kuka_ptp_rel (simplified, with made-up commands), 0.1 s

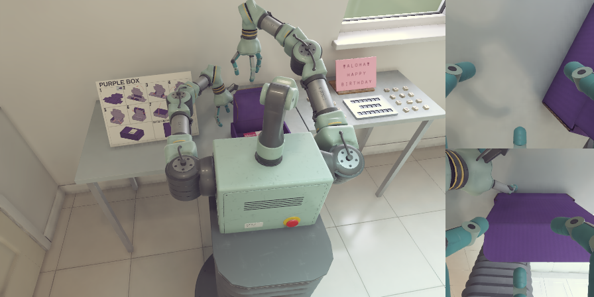R joints 115 1 -101 40 -114 135 -77, 586 -46 1111, -9 -1 -100, -40 -91 4, 80, tips 0 -48 147, 41 24 146, -41 24 146. L joints 86 8 -91 45 -103 97 -111, 623 26 855, -12 -30 -95, -41 -85 32, 110, tips 0 63 147, 55 -31 147, -55 -31 147. Torso joints 306. Base. Camera -431 154 1724, 69 -6 -72, -10 -99 -2

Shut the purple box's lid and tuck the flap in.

R: PTP_REL {A1 -1.14, A2 2.12, A3 1.88, A4 5.15, A5 -0.11, A6 -2.00, A7 4.52}
R: GRIP(79.9)
L: PTP_REL {A1 0.00, A2 -0.06, A3 -0.01, A4 -0.08, A5 0.00, A6 0.02, A7 -0.03}
L: GRIP(111.1)
